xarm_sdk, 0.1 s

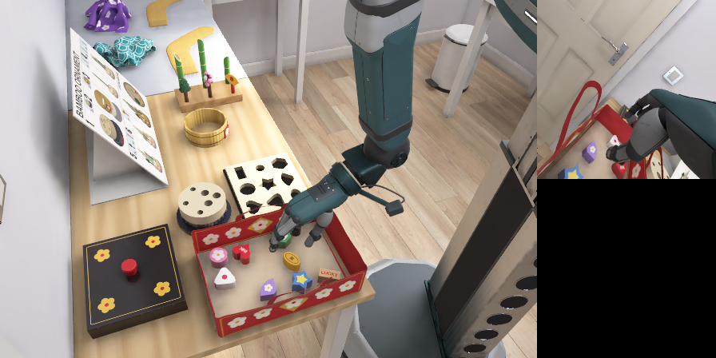R 460 226 164, 30 16 -94, 83 43 34, 41, tips 15 8 124, 15 85 125, 6 44 74. Base. Camera 479 674 780, 4 -70 -71, -100 -6 0
arm.set_servo_cartesian([459.5, 226.1, 164.4, 159.9, 0.0, 117.6])
arm.set_gripper_position(365)
arm.move_thumb(15.3, 8.1, 124.4)
arm.move_index(15.2, 85.1, 125.4)
arm.move_middle(6.2, 43.6, 73.8)
base.move(0.0, 0.0, 0.0)

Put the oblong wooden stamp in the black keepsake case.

arm.set_servo_cartesian([446.3, 220.5, 178.3, 159.4, 3.0, 119.8])
arm.set_gripper_position(309)
arm.move_thumb(15.3, 16.1, 124.4)
arm.move_index(15.2, 78.1, 125.4)
arm.move_middle(7.0, 43.5, 74.2)
base.move(0.1, 0.0, 0.0)
